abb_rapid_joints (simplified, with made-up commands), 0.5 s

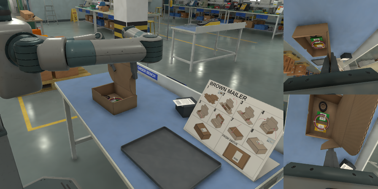R joints 91 34 -90 104 -97 88 -21, 632 -146 220, 15 0 -99, 99 2 15, 0. L joints 65 39 -62 87 105 -70 -53, 670 108 192, 0 -71 -70, 100 0 0, 3. Torso joints 753. Base. Camera -146 -1063 684, 61 67 -43, 74 -67 1
T_ROB_R: MoveAbsJ [91.3,33.8,-90.1,104.0,-97.0,87.5,-21.1], v10, fine, tool0;
T_ROB_R: g_MoveTo 0.0;
T_ROB_L: MoveAbsJ [64.8,39.1,-62.2,86.6,104.5,-69.8,-52.7], v10, fine, tool0;
T_ROB_L: g_MoveTo 3.4;
Set_torso [753.1];
Set_base [0.0,0.0,0.0];

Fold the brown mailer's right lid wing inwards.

T_ROB_R: MoveAbsJ [91.0,27.6,-90.7,106.2,-104.2,86.0,-12.6], v150, fine, tool0;
T_ROB_L: MoveAbsJ [64.7,39.4,-62.3,87.5,103.7,-68.7,-50.8], v10, fine, tool0;
T_ROB_L: g_MoveTo 0.0;
